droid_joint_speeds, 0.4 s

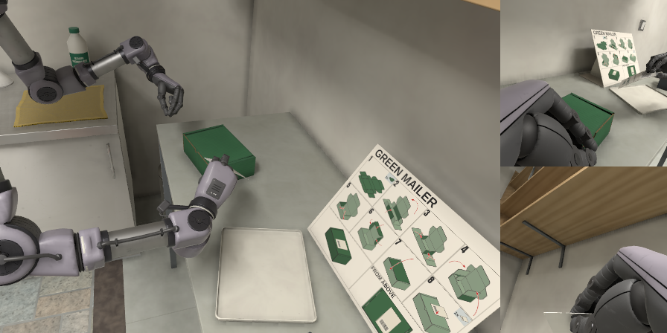R joints -3 30 88 145 -51 -85, 484 -212 186, 45 84 -30, 51 4 86, 0, tips 15 40 123, 21 50 125, 5 52 125, -12 43 55, -28 40 51. L joints 10 14 104 71 -85 -7, 463 141 166, -31 -64 -70, -83 54 -12, 0, tips 15 -41 124, 21 -51 125, 5 -49 125, -12 -41 60, -27 -38 55. Torso joints 596. Base. Camera 199 -893 722, 40 71 -59, 89 -45 7

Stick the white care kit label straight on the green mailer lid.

[0.06, -0.70, 0.12, -0.60, 0.37, 0.12, 0.99, 0.000, 0.008, -0.004, 0.000, -0.006, -0.002, 0.000, -0.007, -0.005, 0.000, 0.000, 0.000, 0.000, 0.000, 0.000, 0.50, -0.18, -0.70, -0.17, -0.01, -0.22, 1.00, 0.000, 0.000, 0.000, 0.000, 0.000, 0.000, 0.000, 0.000, 0.000, 0.000, 0.000, 0.000, 0.000, 0.000, 0.000, 0.000, 0.000, 0.000, 0.000]
